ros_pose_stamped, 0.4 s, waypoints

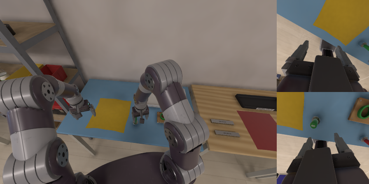R 380 -120 152, 0 0 -100, 1 -100 0, 75. L 454 216 206, 0 0 -100, 0 -100 0, 94. Base. Camera 19 -17 827, 66 -16 -74, -24 -97 0
right_pose: {position: {x: 0.3802, y: -0.1204, z: 0.1519}, orientation: {x: 1.000, y: 0.007, z: 0.002, w: 0.002}}
right_gripper: {position: 0.0750}
left_pose: {position: {x: 0.4543, y: 0.2161, z: 0.2057}, orientation: {x: 1.000, y: 0.000, z: -0.001, w: 0.001}}
left_gripper: {position: 0.0940}
base: {forward: 0.0000, left: 0.0000, turn_left: 0.000}

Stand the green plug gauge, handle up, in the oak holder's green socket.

right_pose: {position: {x: 0.3805, y: -0.1207, z: 0.1517}, orientation: {x: 1.000, y: 0.007, z: 0.002, w: 0.002}}
left_pose: {position: {x: 0.4544, y: 0.2157, z: 0.2058}, orientation: {x: 1.000, y: 0.000, z: -0.001, w: 0.000}}
base: {forward: 0.0581, left: 0.0936, turn_left: -0.215}
